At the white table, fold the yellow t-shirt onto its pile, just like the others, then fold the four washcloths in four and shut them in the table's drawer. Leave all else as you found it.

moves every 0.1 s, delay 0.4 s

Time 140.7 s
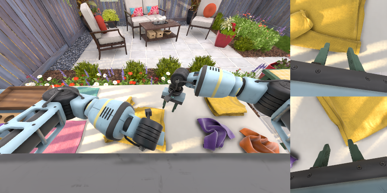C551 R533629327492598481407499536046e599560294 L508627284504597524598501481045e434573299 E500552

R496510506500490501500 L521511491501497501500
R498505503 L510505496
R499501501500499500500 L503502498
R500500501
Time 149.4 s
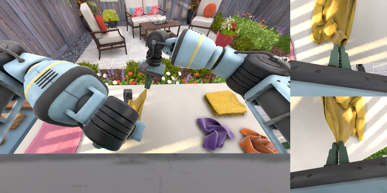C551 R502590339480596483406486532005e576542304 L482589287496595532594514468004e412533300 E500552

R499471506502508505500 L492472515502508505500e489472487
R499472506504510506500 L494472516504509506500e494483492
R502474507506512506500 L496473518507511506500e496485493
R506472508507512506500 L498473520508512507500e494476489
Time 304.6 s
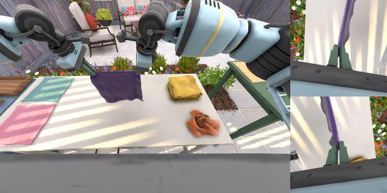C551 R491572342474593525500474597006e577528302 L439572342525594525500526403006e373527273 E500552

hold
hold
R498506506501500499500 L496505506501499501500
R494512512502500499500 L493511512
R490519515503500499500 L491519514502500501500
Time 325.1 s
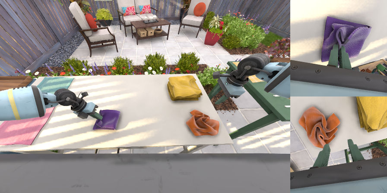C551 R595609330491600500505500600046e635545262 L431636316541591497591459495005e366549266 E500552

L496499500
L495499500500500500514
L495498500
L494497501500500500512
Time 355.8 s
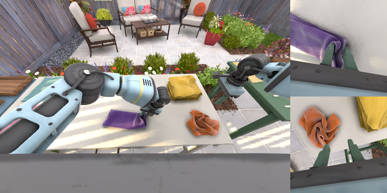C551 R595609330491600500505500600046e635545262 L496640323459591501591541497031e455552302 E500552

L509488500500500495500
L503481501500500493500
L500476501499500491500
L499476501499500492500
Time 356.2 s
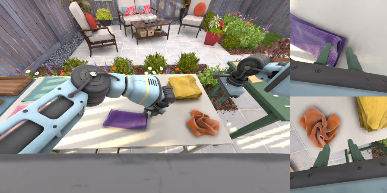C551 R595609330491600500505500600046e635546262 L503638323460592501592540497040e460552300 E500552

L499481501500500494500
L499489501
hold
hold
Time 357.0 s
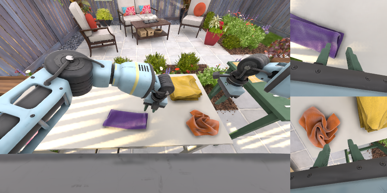C551 R595609330491600500505500600046e635546262 L504625324474597501597526497040e450544303 E500552

R476502499 L475494501501516495500
R475503499501499502500 L476494502502517495500
R474503498 L477495502502517496500
R473503498500500502500e493499511 L477495501501516496500
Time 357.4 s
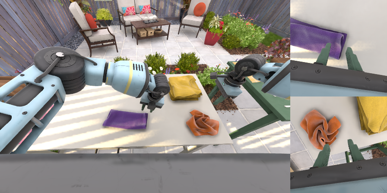C551 R590609330490600500505500600046e634546264 L498623324478597505596522485040e440539304 E500552

R472504498 L478496501501516496500
R471503499500500502497 L478496501501516495500
R470503499500500502500 L479497501501516495500
R469504499500500502500 L480498501501516496500
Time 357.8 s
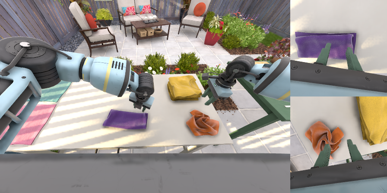C551 R579611329488599501504500600043e631547269 L488621325487598512591517461040e424535303 E500552

R468505498500499502500 L481498501502516496500
R468505498500499502500 L481499502502516495500
R467504499500500502500 L481500502501516495500
R464504499500500503500e483501517 L482500501500516496500
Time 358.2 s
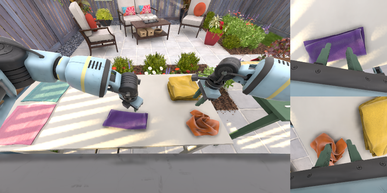C551 R566612329485599501504500600040e627548275 L478619325498599516579512440040e410534300 E500552

R460505499500500503500 L481500501499516496500
R456504499500500503500 L480501503499516496500
R451505499501500504500 L480503503499517496500e478501486
R448505499501500504500 L480503504499517496500
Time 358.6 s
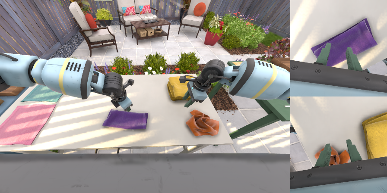C551 R551614328482598500504500600040e620549282 L470619326509598518563508423040e397534294 E500552

R449506499500500504500 L481503504500516496500
R449506499500500504500 L482504503499516496500
R452507499500500504500 L484504503499517496500
R456508499500500504500 L486505503499517496500
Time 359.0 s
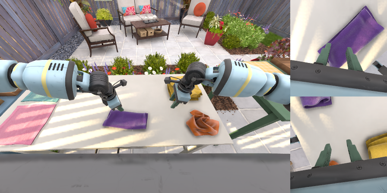C551 R531616328477597501504500600040e608552291 L461620327519597513542504410040e387535288 E500552

R462509499500500504500e473506510 L489506503500517496500
R469510500501500503500e478506507 L492507501500516497500
R478511500501500503500e484508504 L496508500499513498500
R485515500 L499511500499509498500
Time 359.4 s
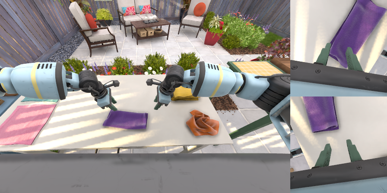C551 R510619327472596501504500600040e594557298 L454621328527596506519501402040e381539283 E500552

R491520501 L500516500
R493524500 L500520500
R496521500 L500519500
R498516500 L500515500
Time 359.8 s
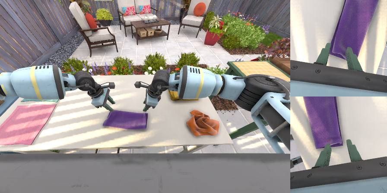C551 R497624327468595501504500600040e586560300 L451625329532595499498500400040e380543283 E500552

R500509500 L500508500
hold
hold
hold
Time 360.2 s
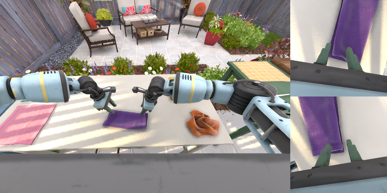C551 R495633327468595501504500600040e582565299 L451633329533595499496500400040e381547284 E500552

hold
R500503502 L498503501
R501506503 L496506503
R501509503 L496510503
R501511502 L497512503
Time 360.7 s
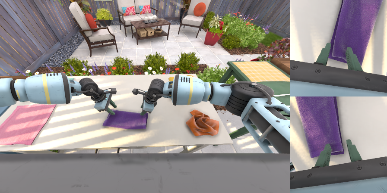C551 R495635327468595501504500600040e582566299 L451634329532595499496500400040e381548284 E500552

R500512501 L498512501
R500511501 L499510500e503502503
R500508500 L500508500
R500505499500500500494 L500505500500500500494
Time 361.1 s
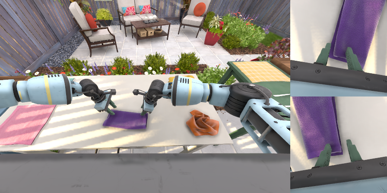C551 R495638328468595501504500600040e582567299 L449638330533595499496500400040e382550284 E500552

R500502498 L500502498
R500501496 L500501496500500500494
R500500495500500500494 L500501495500500500494
R500500495 L499500495
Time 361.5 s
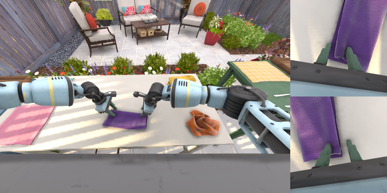C551 R495642328468595501504500600039e581569298 L449641330533595499496500400039e383550285 E500552

R500500496500500500494 L499500495500500500494
R500500496 L500500496
R500500496500500500494 L500500496500500500494
R500500496 L500500497
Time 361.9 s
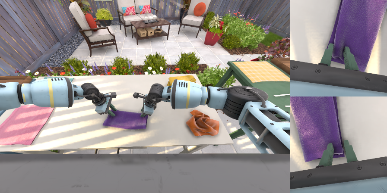C551 R495642326468595501504500600028e582569298 L449641328532595499496500400028e382550284 E500552

L500500498
hold
hold
R500500500500500500494 L500500500500500500494
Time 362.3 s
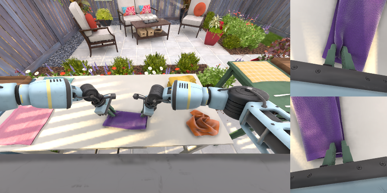C551 R495642324468595501504500600016e582569298 L449641326532595499496500400016e381550283 E500552

hold
R500500500500500500497 L500500500500500500496
hold
R500501500500500500497
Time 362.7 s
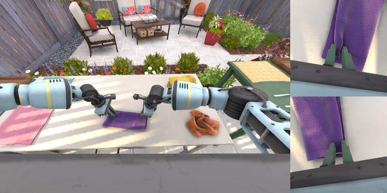C551 R495642324468595501504500600011e583569298 L449641326532595499496500400012e381550283 E500552

hold
R500501500 L500500500500500500497
hold
hold
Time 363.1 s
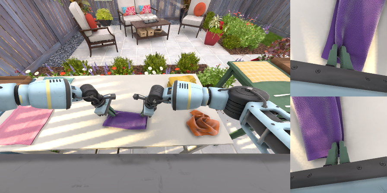C551 R495642324468595502504500600003e583569298 L449641326533595499496500400009e381550283 E500552

hold
R500495499 L500495500
R500489498 L500489499
R500482496 L500482496
R500478494 L499479493
R500477492 L500477491
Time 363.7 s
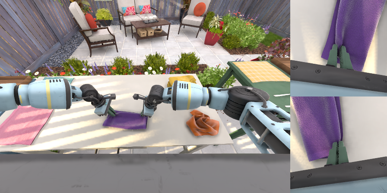C551 R495641324468595501504500600003e583569298 L449640326533595499496500400008e381550283 E500552

R500479491 L500479489
R500483491e504489501 L500483490
R500488493e503491501 L500489492
R500494496e502495500 L500494495
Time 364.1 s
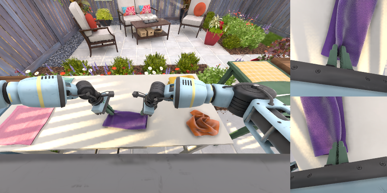C551 R495632322468595502504500600003e585565299 L449632323533595499496500400008e378546280 E500552

hold
hold
hold
hold
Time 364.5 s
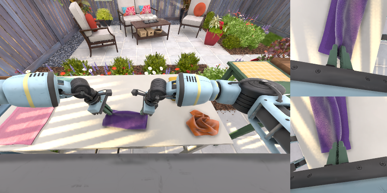C551 R495627319468595501504500600003e586562299 L449627320533595499496500400008e375543278 E500552

hold
R500494497499500500500 L499494497499500500500
R499486494497500500500 L498487494497500500500
R498478491496499500500 L497478491496499500500
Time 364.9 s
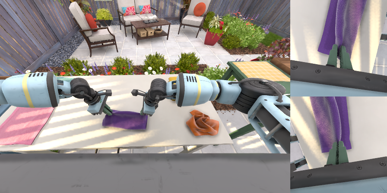C551 R495627319468595501504500600003e586562299 L449627320533595499496500400008e375543278 E500552

R497473488494499500500 L496474488495499501500
R496471486494499500500 L495472485494499501500e494486492
R495473485494498500500 L495472484493499500500e492486490
R495473485494498500500 L495472484494499500500
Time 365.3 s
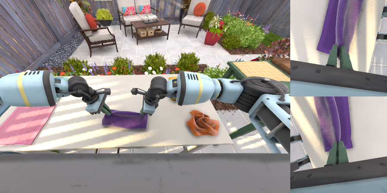C551 R495622317467595498503503600003e586560300 L448621318533594496497496400008e374541276 E500552

R495472484494499500500 L494473484494499500500
R494472484494499500500 L493473484494499500500
R493474483494499500500 L492474483494499501500
R492475483494500500500e493486503 L492474482494500501497
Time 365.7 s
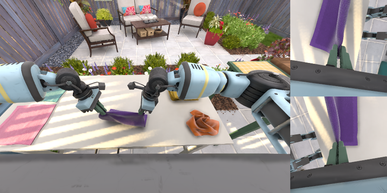C552 R493609310467594489501512599003e586554301 L446608310533594488498488401008e370535271 E500552

R491475482494500500500 L491475481494500500500
R491476481495499500500 L490476480494499500500
R490478480495499500500 L490478479494499500500
R490481478494499500500 L490481477494500500500
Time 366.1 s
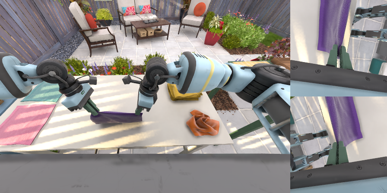C551 R490597303467592480501521598003e583549302 L443597303532593480499479402008e367532266 E500552

R490484476493500500500 L490484476494500500500e491497483
R492488479495500500500 L491488480494500500500
R494492484497500500500 L493492485496500500500
R496496492498500500500 L496496492
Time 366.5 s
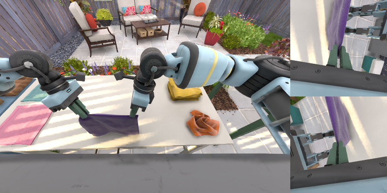C551 R485588294468591473499529596003e579545303 L439587294533591473500472404008e363531258 E500552

hold
R500500500 L500500500499500501500
hold
hold
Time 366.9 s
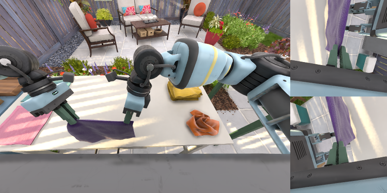C551 R482584287468589468500534594003e576544304 L436583287533589469500467406008e360531253 E500552

hold
hold
hold
hold
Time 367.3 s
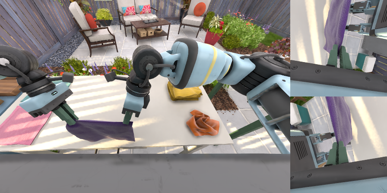C551 R482584287468589468500534594003e576544304 L436583287533589468501466406008e360531254 E500552

hold
hold
hold
hold
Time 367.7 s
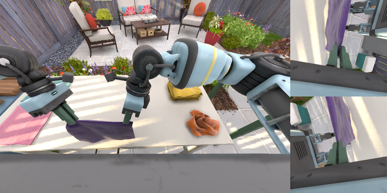C551 R482584287468589468500534594003e576544304 L436583287533589468500466406008e360531254 E500552

hold
hold
hold
hold
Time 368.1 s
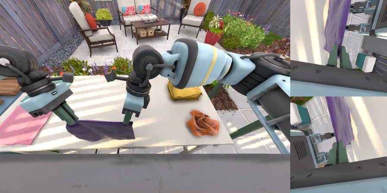C551 R482584287468589468500534594003e576544304 L436583287533589468500466406008e360531254 E500552

hold
hold
hold
hold
